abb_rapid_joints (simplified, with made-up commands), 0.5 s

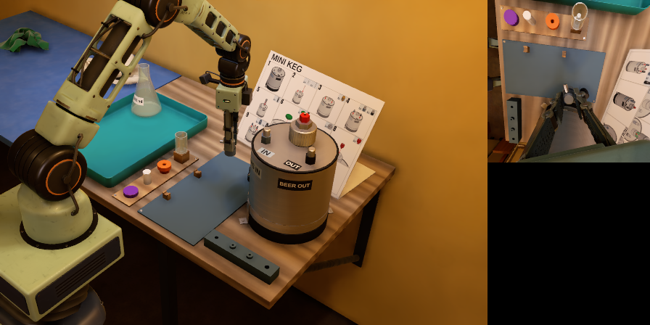R joints 6 41 8 90 -7 49 73, 582 -2 942, 1 -1 -100, 93 38 1, 23. Torso joints 400. Base. Camera -428 -765 1813, 65 46 -60, 60 -79 5
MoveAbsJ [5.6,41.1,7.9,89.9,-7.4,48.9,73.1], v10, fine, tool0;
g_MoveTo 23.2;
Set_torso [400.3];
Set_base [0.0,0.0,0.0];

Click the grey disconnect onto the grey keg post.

MoveAbsJ [15.3,31.9,16.1,85.2,-9.2,64.0,38.5], v300, fine, tool0;
g_MoveTo 9.2;
Set_base [0.0,-0.1,0.0];
